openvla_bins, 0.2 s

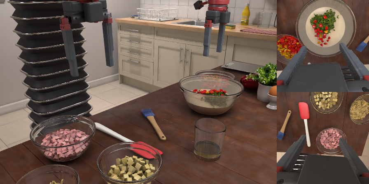R -102 -59 565, 5 91 40, -76 29 -58, 80. L 265 -147 901, 0 93 37, -71 26 -66, 80. Camera 415, 0 -93 -37

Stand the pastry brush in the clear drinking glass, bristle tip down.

154 141 151 132 138 131 255 128 128 128 128 128 128 255
